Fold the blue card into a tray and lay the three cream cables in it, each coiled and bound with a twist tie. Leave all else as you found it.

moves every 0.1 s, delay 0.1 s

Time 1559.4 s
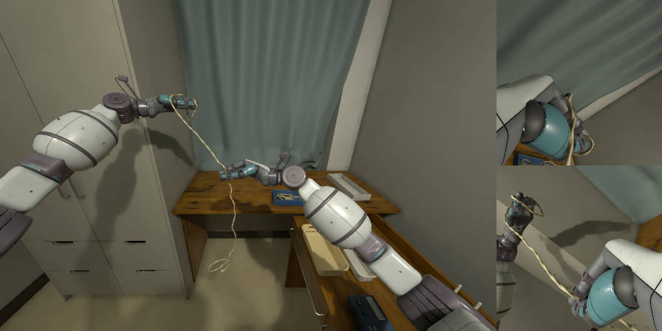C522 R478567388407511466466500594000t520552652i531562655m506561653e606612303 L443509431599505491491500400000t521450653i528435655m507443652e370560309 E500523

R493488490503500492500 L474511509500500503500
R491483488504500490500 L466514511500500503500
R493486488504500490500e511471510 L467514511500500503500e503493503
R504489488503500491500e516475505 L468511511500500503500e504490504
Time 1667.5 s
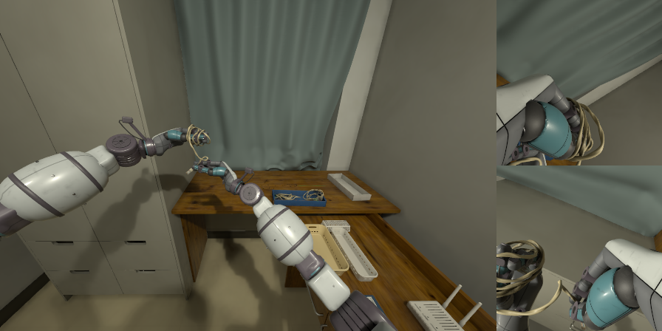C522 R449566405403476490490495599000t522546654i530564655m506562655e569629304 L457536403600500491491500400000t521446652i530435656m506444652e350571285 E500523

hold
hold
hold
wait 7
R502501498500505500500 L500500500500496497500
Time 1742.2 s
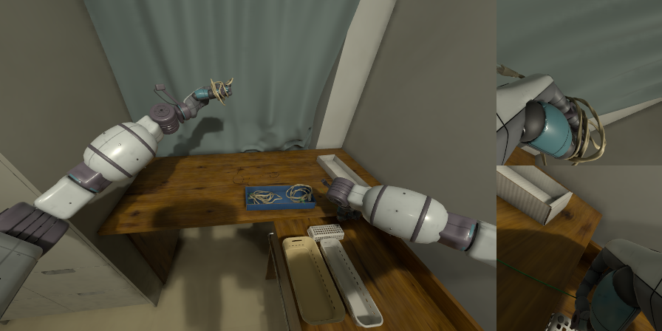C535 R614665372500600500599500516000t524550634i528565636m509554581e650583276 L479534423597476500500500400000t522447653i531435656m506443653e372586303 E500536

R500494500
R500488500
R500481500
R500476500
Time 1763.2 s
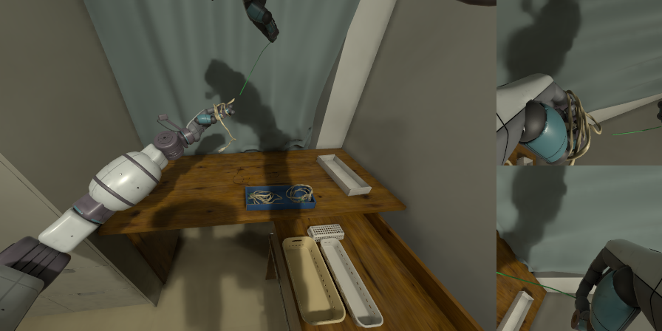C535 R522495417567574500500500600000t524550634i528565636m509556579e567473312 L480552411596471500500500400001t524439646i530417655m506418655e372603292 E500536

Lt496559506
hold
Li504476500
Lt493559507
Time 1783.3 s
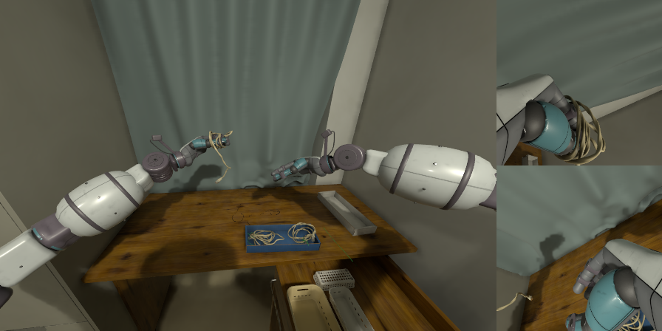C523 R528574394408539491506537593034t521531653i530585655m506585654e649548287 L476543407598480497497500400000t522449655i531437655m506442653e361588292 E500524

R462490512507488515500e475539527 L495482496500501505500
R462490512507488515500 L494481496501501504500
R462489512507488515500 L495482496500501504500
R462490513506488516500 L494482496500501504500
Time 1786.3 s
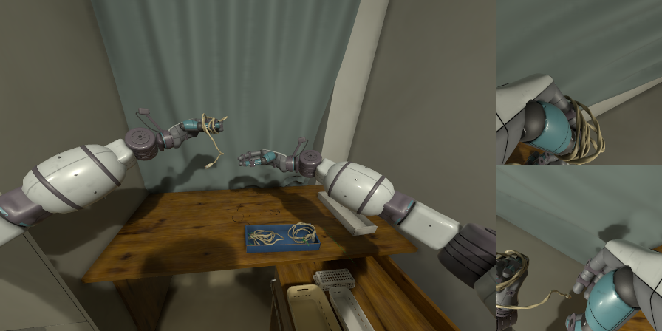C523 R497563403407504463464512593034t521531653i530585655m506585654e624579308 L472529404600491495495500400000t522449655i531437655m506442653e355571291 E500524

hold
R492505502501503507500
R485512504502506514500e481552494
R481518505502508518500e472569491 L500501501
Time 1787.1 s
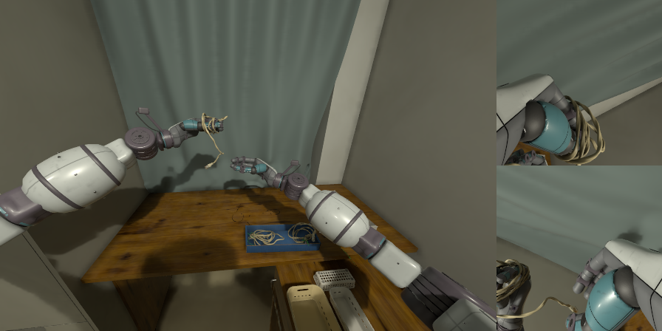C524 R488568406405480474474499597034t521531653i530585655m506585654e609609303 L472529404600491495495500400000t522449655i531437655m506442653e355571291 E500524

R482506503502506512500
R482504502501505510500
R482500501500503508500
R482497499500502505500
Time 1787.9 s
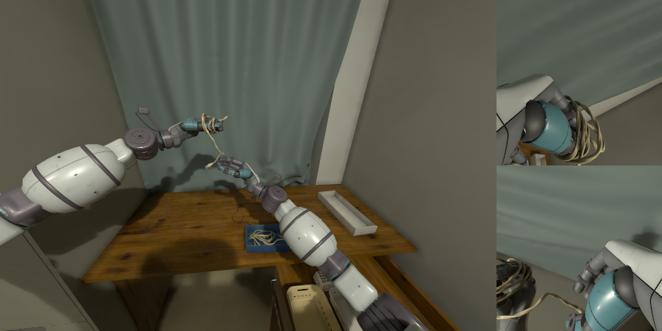C523 R472568407410461484486492599034t521531653i530585655m506585654e585629300 L472529404600491495495500400000t522449655i531437655m506442653e355571291 E500524

R484491498
R489495499
R496498499
hold
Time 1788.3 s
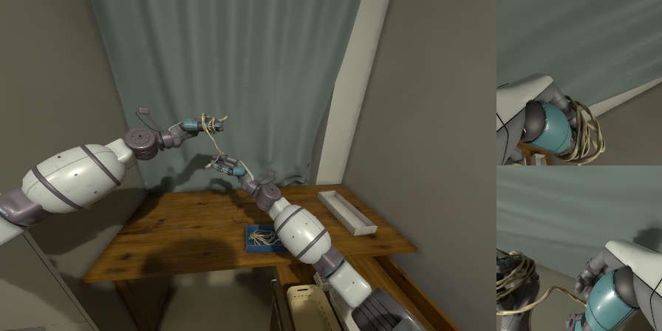C523 R467565406410461484486492599034t521531653i530585655m506585654e583627302 L472529404599491495495500400000t522449655i531437655m506442653e355571291 E500524

hold
hold
hold
Rt500504500i500497500m500497500
Rt500505500i500495500m500496500
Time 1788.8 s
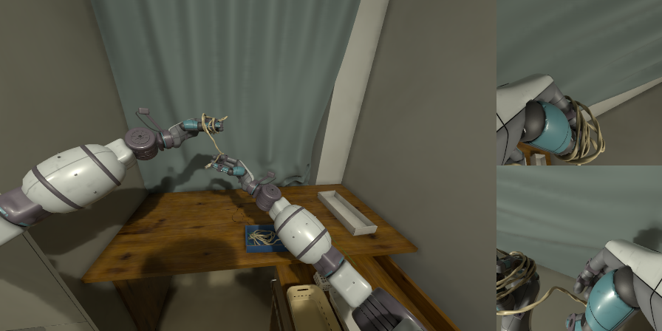C523 R467565406410461484486492599034t521531653i530585655m506585654e583627302 L472529404600491495495500400000t522449655i531437655m506442653e355571291 E500524

Rt500505500i500495500m500496500
Rt500504500i500495500m500496500
Rt500504500i500495500m500496500
Rt500504500i500495500m500496500
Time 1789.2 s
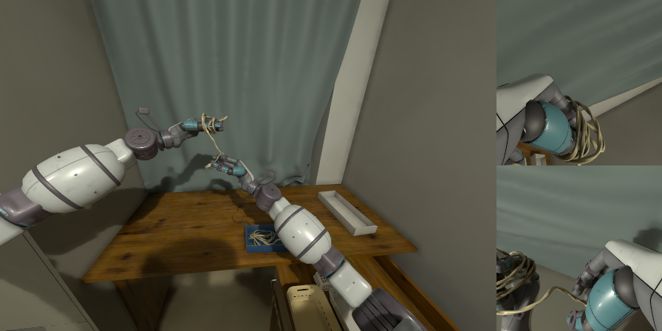C523 R467565406410461484486492599024t521536653i530579655m506581654e583627302 L472529404600491495495500400000t522449655i531437655m506442653e355571291 E500524

Rt500504500i500495500m500495500
Rt500504500i500495500m500496500
Rt500504500i500495500m500495500
Rt500504500i500494500m500495500
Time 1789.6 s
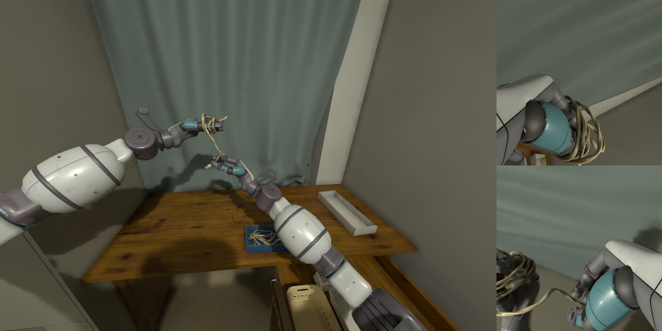C523 R467565406410461484486492599014t522540653i530573655m506575654e583627302 L472529404600491495495500400000t522449655i531437655m506442653e355571291 E500524

Rt500504500i500494500m500495500
Rt500505500i500494500m500495500
Rt500505500i500494500m500495500
Rt499505500i500494499m500495500
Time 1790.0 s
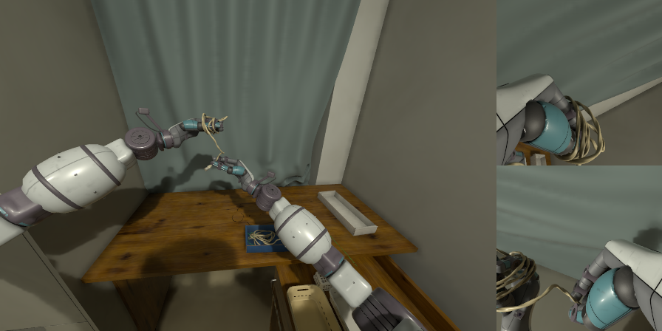C523 R467565406410461484486492599003t522545653i530567655m506570654e583627302 L472529404600491495495500400000t522449655i531437655m506442653e355571291 E500524

Rt499506500m500494500
Rt500503499m500494499
Rt500505499m500497499
Rt501517495i499487496m500494497
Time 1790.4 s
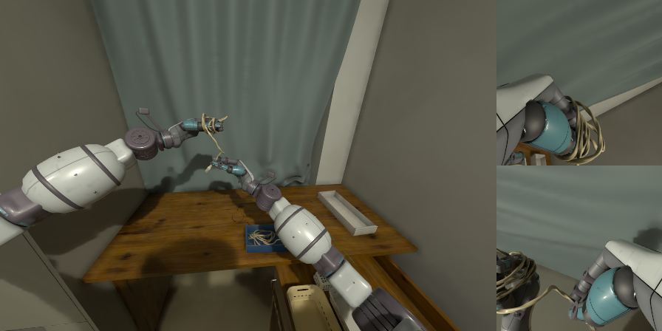C523 R467565406410461484486492599000t521546655i530565656m506566656e583627302 L472529404600491495495500400000t522449655i531437655m506442653e355571291 E500524

Rt503530489i499480492m501491495
Rt504537483i498474488m501487493
Rt504536484i496476489
Rt502533485i492479490m501489494
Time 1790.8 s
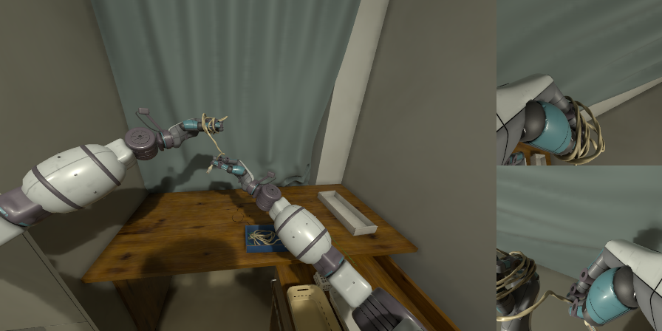C523 R467565406410461484486492599000t523550654i536561655m506564654e583627302 L472529404600491495495500400000t522449655i531437655m506442653e355571291 E500524

Ri496477489
Rt505533485
hold
R501500500t505530487i498477490m501493496
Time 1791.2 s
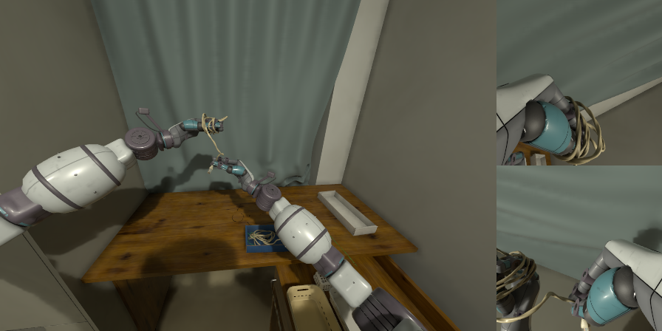C523 R467565406410461484486492599000t520551653i530564655m506561654e583627302 L472529404600491495495500400000t522449655i531437655m506442653e355571291 E500524

Rt504523491i499482492m501495497
Rt503516494i499486495m501497498
Rt503516495i498487495
hold
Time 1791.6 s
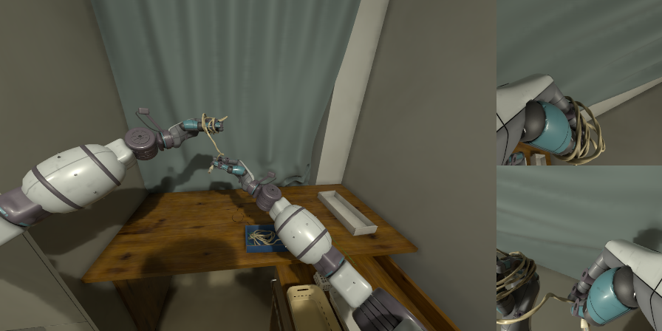C523 R468565406410461484486492599000t521551653i532563655m506562654e583627302 L472529404600491495495500400000t522449655i531437655m506442653e355571291 E500524

hold
Rm500496498
hold
R500501500
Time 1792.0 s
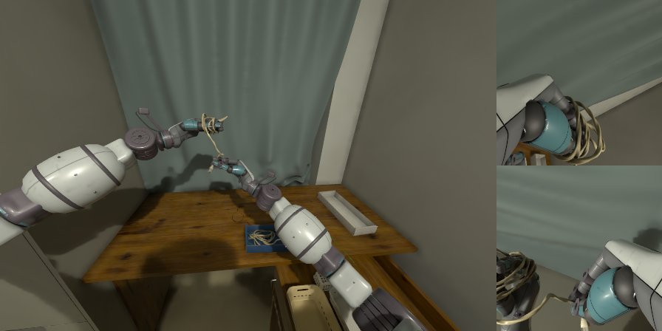C523 R468565406410461484486492599000t520551653i531564655m506562654e583627302 L472529404600491495495500400000t522449655i531437655m506442653e355571291 E500524

hold
hold
hold
R510491499502497488500e535467514 L515494510501501503500
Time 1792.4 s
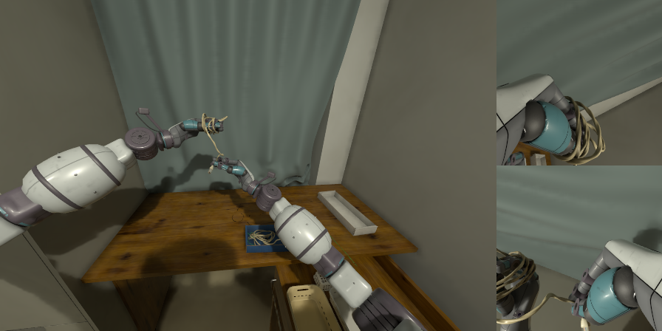C523 R468566406410461484486492599000t520551653i531564655m506562654e583627302 L472529404600491495495500400000t522449655i531437655m506442653e355571291 E500524

R520483497504494477500e561437523 L530488520501502506500
R531476499505493471500t503517494i498486495e565421524 L540483525501502508500
R530484498504493469500t503520492i498483493m501494497e555421519 L541488526500501509500e526468531
R526482497504494469500t504524490i498481492m501493496e546419516 L537488525500501509500e528468530
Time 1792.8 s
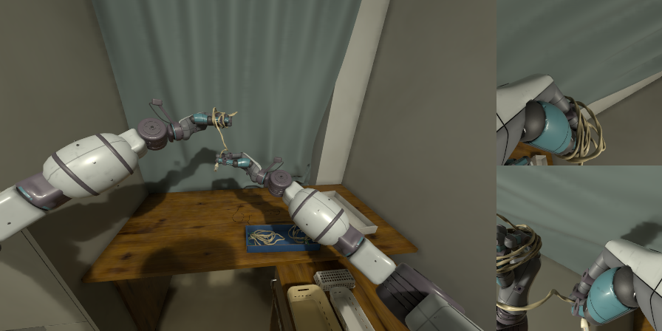C523 R472561405405480478479492597000t520551653i530564655m506562654e601608309 L480525409600496493493501400000t522449655i531436655m506442653e363565301 E500524

R521477494504494469500t505527489i499479491m501492496e536420513 L531487525501501508500e530471529
R516473485505495471500t507531487i500478490m500493496e529424508 L524497529501500508500
R511470476506497473500t508535485i501476489m501492495 L518511533500500508500
R507461468507499475500 L510522534500499507500
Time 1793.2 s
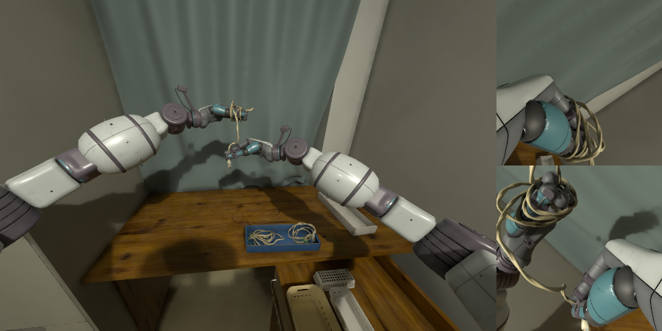C523 R482555403407521469468498595000t518550653i529563655m506561654e616577314 L494521420599508490490500400000t522449655i531436655m506442653e375554313 E500524

R504455466507501476500 L503533532501499507500
R503449473508504475500e502439502 L495540523501499508500
R504445484509506473500e490437506 L490542511501499509500
R508445499508508472500e482431507 L484543498501499509500
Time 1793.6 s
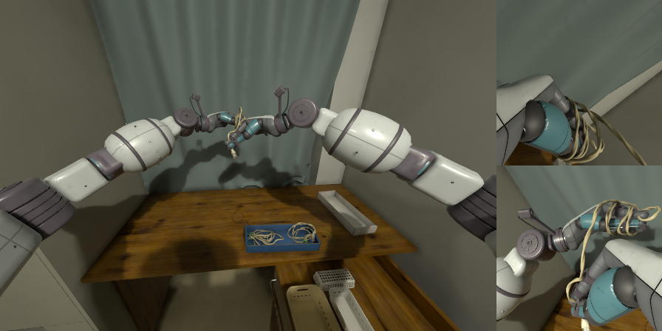C523 R486538389423558475470501595000t520551653i531563655m507562654e622550314 L497535434597520490490500401000t522449655i531436655m506442653e384557319 E500524

R512448511506511472500e476428505 L481543487501499508500
R516452522505512473500e468431505 L480540478501500508500
R518455531505513475500e463436504 L479535471501500508500
R519463539503512478500e459447505 L479532464500500507500
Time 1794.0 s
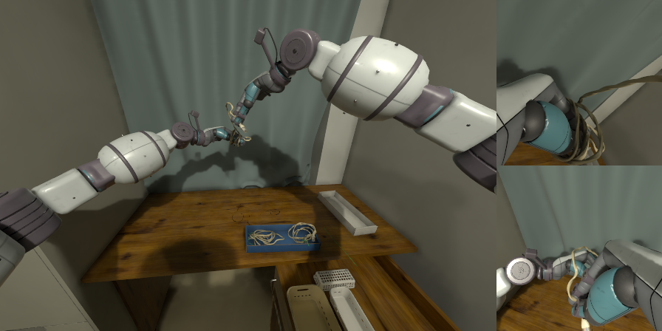C523 R493517393448585491484501599000t520551653i531563655m507562654e613522316 L490553430594532492491500400000t522449655i531436655m506442653e377561314 E500524

R518469545502510482500e458460506 L480526459500500506500
R514480552502506487500e458474509 L484515454500501504500
R509494557501503493500e459490513 L489507451
R504507560501501501500e464504516 L496497450
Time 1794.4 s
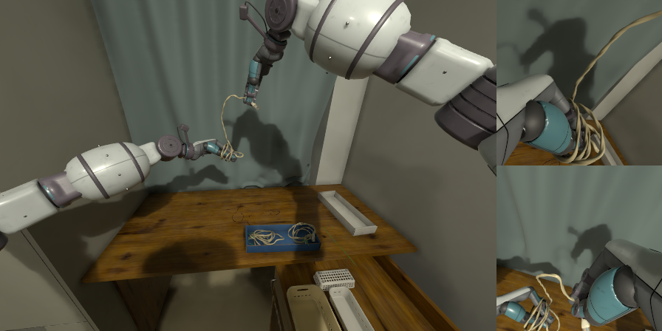C523 R501504411471596499499501600000t520551653i531563655m507562654e597504318 L482564413591540492492500400000t522449655i531436655m506442653e362560301 E500524

R500516559501500507500 L502487451500501498500
R497526556501500513500 L508478453500501496500e480485476
R493536552501500518500 L512475455499501495500e484485480
R490543546501500523500 L513466461499501493500e489485485
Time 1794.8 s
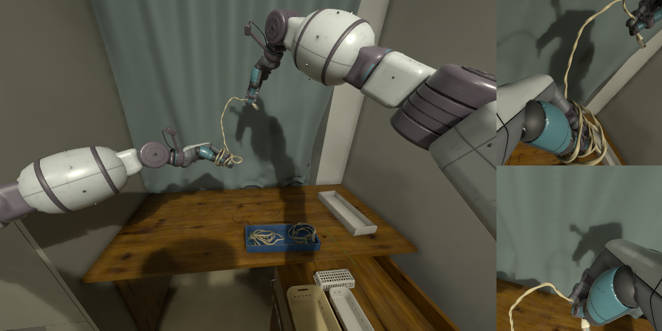C523 R502509435464593499500501600000t520551653i531563655m507562654e583509325 L482560393592537492491501400000t522449655i531437655m506442653e351556289 E500524

R489547538501500526500 L513461468499501492500
R489556529500500529500 L514459477498501492500
R490560520500500531500e524573504 L514455485499501491500
R492562508500500532500 L512452495499501490500
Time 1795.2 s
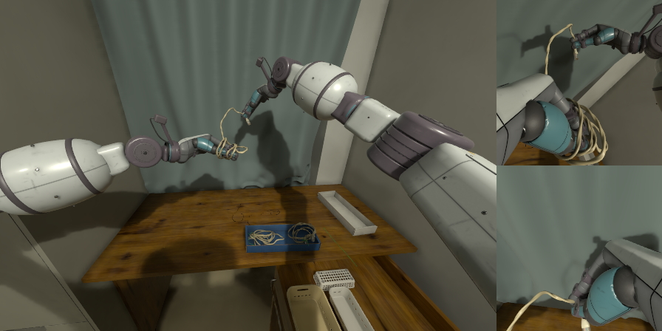C523 R497524449439579499499501600000t520551653i531563655m507562654e583529331 L487547380595529492491500400000t522449655i531437655m506442653e347550284 E500524

R495563497500499532500 L509451503499500490500e507490510
R496561486499497531500 L507452512499500491500e510492514
R497559478498495529500 L505454520500500492500e515493519
R497553469498493524500 L504460529499500493500e518499523
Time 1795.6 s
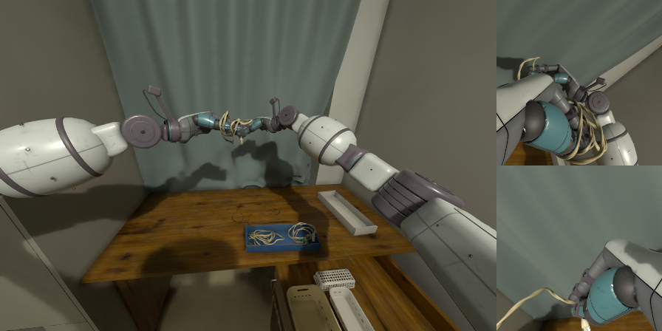C523 R492549450410543497497500600000t520551653i531563655m507562654e594561328 L491523379599514491491500400000t522449655i531437655m506442653e349545287 E500524

R497549462498491520500 L503464536499500494500e522501527
R496541455498489515500 L503471543500500495500e526503530
R497534451498488511500 L503475547500500496500
R497522447499488508500 L504482549
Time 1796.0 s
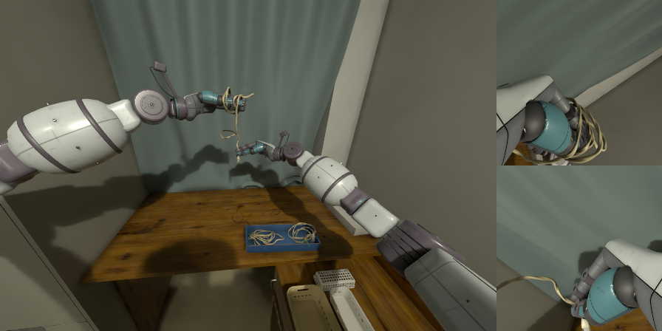C523 R490565436403519487487501599000t520551653i531563655m507562654e600590319 L493509391599507490490500400000t522449655i531437655m506442653e359546299 E500524

R496515443499489506500e518530475 L504490550
R496503442500491502500 L504500552
R496493442500493499500 L505507552e536509527
R495482444501495495500 L506518550500499501500e535509524
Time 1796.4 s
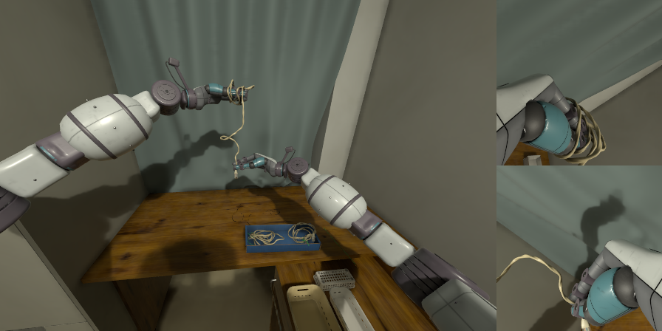C523 R488572410405511471471500596000t520551653i531563655m507562654e608601309 L494503415599504490490500401000t522449655i531437655m506442653e373549312 E500524

R494474448503496492500 L505524547501499503500
R495463452505498488500 L504531542501498504500
R495458456505498485500 L503537538501498505500
R498450463507499481500e518441508 L501542532501499507500
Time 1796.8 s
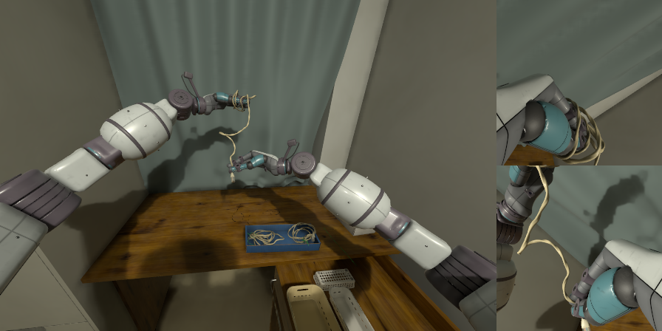C523 R486562389408522468467500594000t520551653i531563655m507562654e621590305 L497513434599508490490500401000t522449655i531437655m506442653e388554322 E500524

R499447470508499477500e507438513 L499544526501499508500
R502446477509501473500e498436516 L496548520500499508500
R504448483509503472500e492432516 L493550514501499509500
R507454490507507472500 L489554507501499509500
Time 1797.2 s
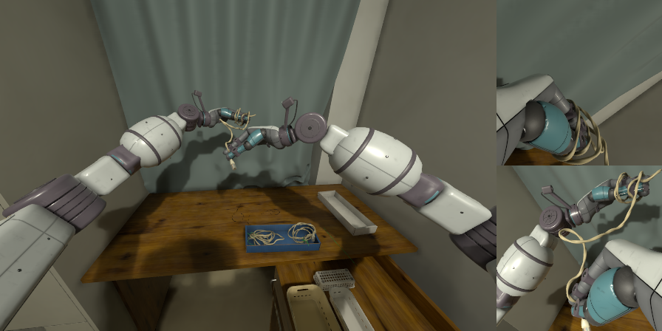C523 R486545377417548471467500594000t520551653i531563655m507562654e626565309 L497529445598517490490500400000t522449655i531437655m506442653e396559325 E500524

R510461496506510473500 L486555501501499509500e489515493
R512466501506512474500 L484555496501500508500e485516490
R514469505506512475500 L483555493501500508500e483518489
R516472511504511478500 L482557489500500507500e480521486
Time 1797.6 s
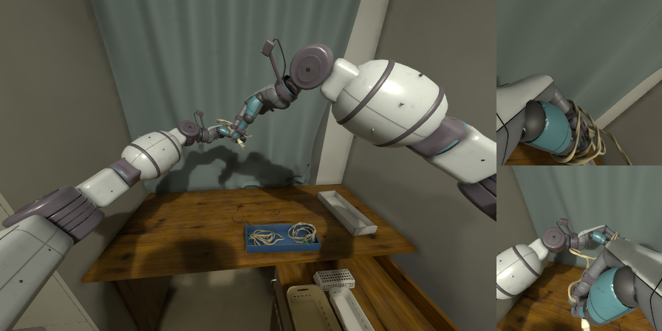C523 R491528374440579485479502598000t520551653i531563655m507562654e621537313 L492552447595529491491500400000t522449655i531437655m506442653e393566323 E500524

R517473517503510482500 L482554484500500506500e477522483
R518473525502507486500 L481550479500500504500e474522479
R518475530502505489500 L481549473500500503500e472523476
R519477536501504492500 L482546469500500502500e470522473
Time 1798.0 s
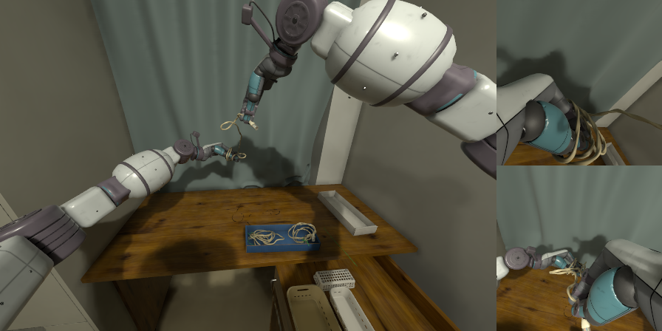C523 R500515381465594498496501600000t519551653i531563655m507562654e614519315 L484578441592538492491500400000t522449655i531437655m506442653e384575316 E500524

R518479541501503495500 L483540464500501502500e469519471
R515483548501502497500 L485531459e467513468
R512487549 L488522458e468507469
R507494532501500499500 L493511472
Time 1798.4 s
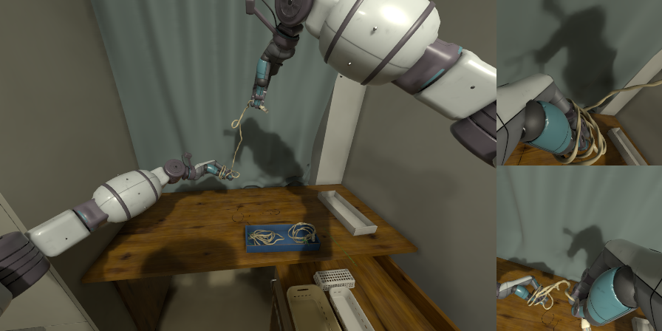C523 R508506398473596500501500600000t519551653i531563655m507562654e606512317 L476595426591541492491500400000t522449655i531437655m506442653e370583304 E500524

R503500513 L498504489
Lm500503499
hold
hold
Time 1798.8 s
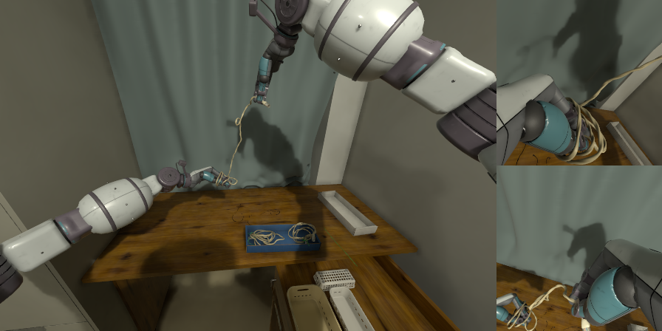C523 R510504406475597500501500600000t519551653i531563655m507562654e602510318 L475598418591540492491500400000t522449655i531437655m506442653e365583298 E500524

hold
R497500501
R497501501
hold
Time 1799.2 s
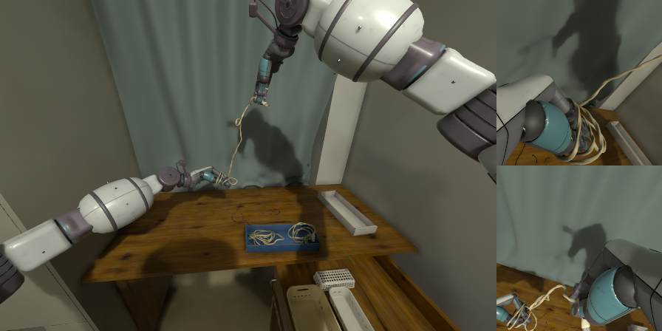C523 R510504406474597501501500600000t519551653i531563655m507562654e602511318 L475598418591541491490500400000t522449655i531437655m506442653e365583298 E500524

hold
hold
hold
hold
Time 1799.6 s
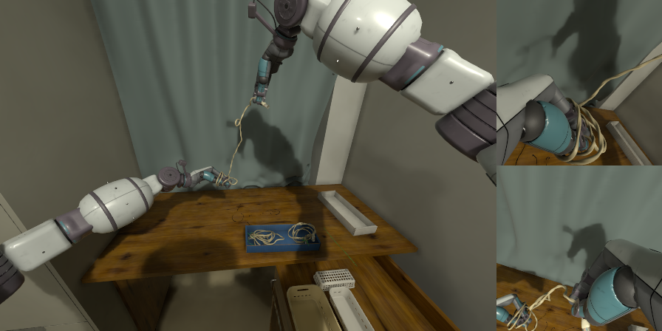C523 R509505406474597501501500600000t520551653i531563655m507562654e602511318 L475598418591541491490500400000t522449655i531437655m506442653e365583298 E500524

R503496524 L496503478
R507493545 L493506460
R504495537 L493506468
R499498514 L497502487500500500500
